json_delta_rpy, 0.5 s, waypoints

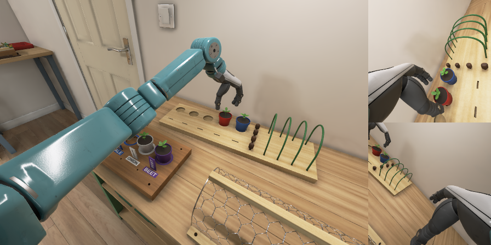R 502 -309 239, 0 0 -100, 100 0 0, 96, tips 15 -12 123, 21 106 124, 4 106 125. L 734 131 114, -1 0 -100, -79 61 1, 64, tips 15 -7 125, 24 -86 125, 6 -87 126. Base. Head 27 37. Camera 206 39 418, 70 37 -61, 46 -89 0

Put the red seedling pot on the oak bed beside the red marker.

{"right": {"position": {"x": -0.1, "y": 0.4, "z": 0.1}}, "left": {"position": {"x": 6.0, "y": -2.6, "z": -58.4}, "rotation": {"roll": -0.4, "pitch": -0.5, "yaw": 0.8}, "thumb": {"thumb_x": 0.1, "thumb_y": -0.2, "thumb_z": 0.0}, "index": {"index_x": 0.0, "index_y": -0.3, "index_z": 0.0}, "middle": {"middle_x": 0.0, "middle_y": -0.2, "middle_z": 0.0}}, "head": {"pan": -0.1, "tilt": 0.1}}
